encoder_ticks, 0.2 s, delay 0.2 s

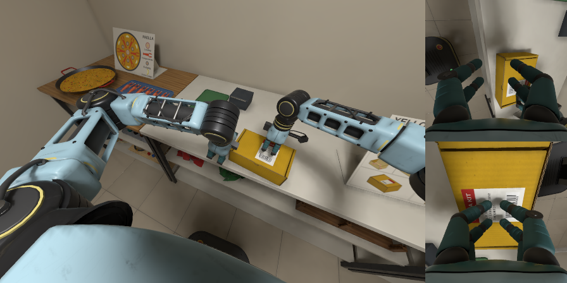R joints 92 21 -102 79 94 -80 -111, 524 -75 108, 0 -1 -100, -98 21 0, 12, tips 19 -14 131, 19 14 131, -19 14 131, -19 -15 131. L joints 80 39 -80 131 64 -101 -102, 407 94 183, 39 4 -92, 91 -17 37, 45, tips 19 31 131, 19 -31 131, -19 -31 131, -19 31 131. Torso joints 691. Base. Head 20 52. Camera 125 27 584, 58 22 -79, 35 -94 0
3096,2292,890,2950,3113,1142,788,12,19,-14,131,19,14,131,-19,14,131,-19,-15,131,2963,2489,1141,3542,2776,902,892,45,19,31,131,19,-31,131,-19,-31,131,-19,31,131,691,0,0,2048,2280,2635

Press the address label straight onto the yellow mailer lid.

3077,2296,883,2969,3096,1159,805,12,19,-14,131,19,14,131,-19,13,131,-19,-14,131,2964,2486,1141,3540,2778,899,894,45,19,31,131,19,-31,131,-19,-31,131,-19,31,131,691,0,0,2048,2280,2635
